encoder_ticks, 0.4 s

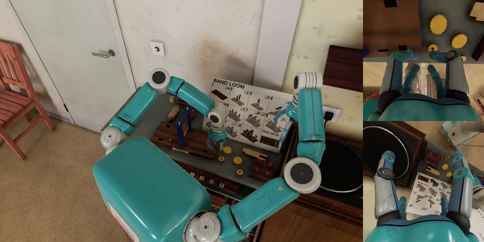R joints 118 53 -73 61 109 -115 -51, 525 -247 358, 0 0 -100, 1 100 0, 126, tips 0 -73 123, 72 0 123, 0 72 123, -72 0 123. L joints 117 34 -100 96 -65 69 52, 433 38 100, -1 1 -100, 91 -41 -1, 31, tips 0 24 122, 21 0 122, 0 -21 122, -22 0 122. Torso joints 324. Base. Camera -191 -486 1125, 44 54 -72, 72 -69 -8
3386,2649,1213,2741,3292,738,1469,126,0,-73,123,72,0,123,0,72,123,-72,0,123,3376,2436,909,3137,1313,2829,2642,31,0,24,122,21,0,122,0,-21,122,-22,0,122,324,0,0,2048

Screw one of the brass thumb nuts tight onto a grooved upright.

3387,2649,1213,2741,3292,737,1469,126,0,-73,123,72,0,123,0,72,123,-72,0,123,3333,2352,884,3081,1273,2781,2653,37,0,26,123,25,0,123,0,-25,123,-26,0,123,324,0,0,2048
